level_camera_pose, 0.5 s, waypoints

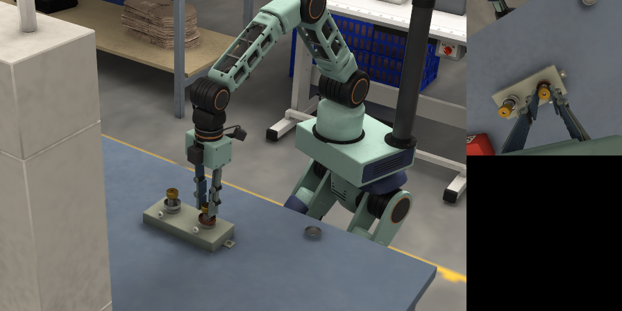R -28 976 1452, 0 100 -1, 71 0 -71, 27. Base. Camera 1068, 2 50 86, 100 -3 0
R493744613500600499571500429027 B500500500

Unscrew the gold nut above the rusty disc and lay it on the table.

R493744613499600499595501532018
